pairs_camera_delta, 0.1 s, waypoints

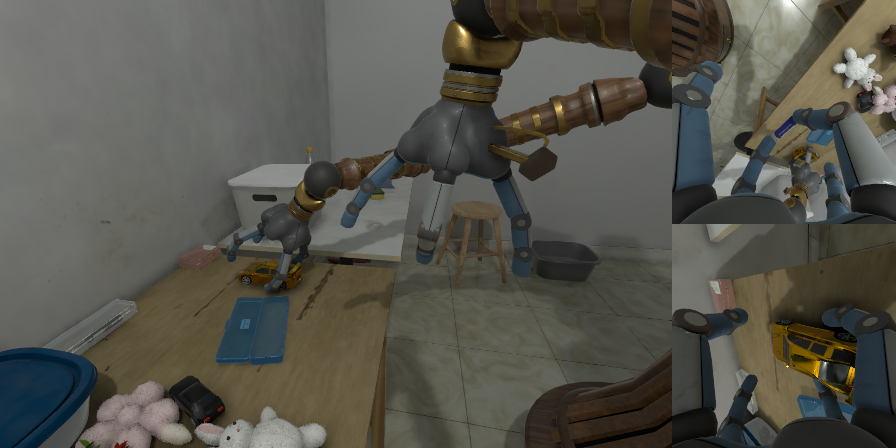R -189 94 858, -57 67 47, 30 70 -64, 137, tips 0 -79 179, 80 3 179, 6 78 179, -78 0 179. L 126 23 452, -10 88 46, -38 40 -83, 44, tips 0 31 178, 115 0 177, 0 -32 178, -116 0 177. Camera 433, -4 -94 -35

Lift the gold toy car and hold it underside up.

R: position x=+0 y=+1 z=-1 rotation rx=+0.2 ry=-0.2 rz=+0.2 grip=+4 thumb thumb_x=+0 thumb_y=+0 thumb_z=+0 index index_x=-1 index_y=-3 index_z=+0 middle middle_x=-5 middle_y=+4 middle_z=+0 ring ring_x=+0 ring_y=+0 ring_z=+0 | L: position x=+0 y=+0 z=+0 grip=-15 thumb thumb_x=+0 thumb_y=-11 thumb_z=-5 index index_x=+0 index_y=+0 index_z=+0 middle middle_x=+0 middle_y=+16 middle_z=-7 ring ring_x=+0 ring_y=+0 ring_z=+0
